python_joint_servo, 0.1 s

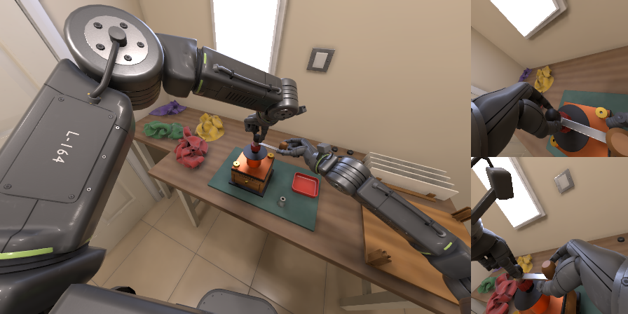R joints 43 49 -49 121 30 -39 113, 548 -68 229, 26 90 -36, 96 -28 0, 18, tips 12 18 105, 13 61 105, 5 36 62, -8 34 56, -18 33 50. L joints 123 3 -124 84 91 -76 110, 577 15 238, 0 0 -100, -82 -57 0, 12, tips 14 -22 105, 13 -55 105, 5 -38 52, -9 -35 47, -18 -35 43. Torso joints 700. Base. Camera 135 13 573, 70 13 -70, 18 -98 0
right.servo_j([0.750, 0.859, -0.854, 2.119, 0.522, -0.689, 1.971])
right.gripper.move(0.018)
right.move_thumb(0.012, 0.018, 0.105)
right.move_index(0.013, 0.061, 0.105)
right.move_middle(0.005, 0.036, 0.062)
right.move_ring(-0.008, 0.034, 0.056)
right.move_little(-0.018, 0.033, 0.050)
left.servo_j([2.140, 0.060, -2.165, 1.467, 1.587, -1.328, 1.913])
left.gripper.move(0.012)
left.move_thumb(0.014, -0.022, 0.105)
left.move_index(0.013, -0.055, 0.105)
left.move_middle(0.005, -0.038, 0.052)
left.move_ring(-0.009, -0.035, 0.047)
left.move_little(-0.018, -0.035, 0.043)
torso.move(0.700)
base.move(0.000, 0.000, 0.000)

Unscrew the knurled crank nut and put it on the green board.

right.gripper.move(0.017)
right.move_ring(-0.008, 0.034, 0.055)
right.move_little(-0.018, 0.032, 0.050)
left.servo_j([2.142, 0.060, -2.162, 1.465, 1.589, -1.330, 1.908])
left.gripper.move(0.000)
left.move_thumb(0.015, -0.035, 0.101)
left.move_index(0.014, -0.044, 0.102)
left.move_ring(-0.008, -0.035, 0.047)
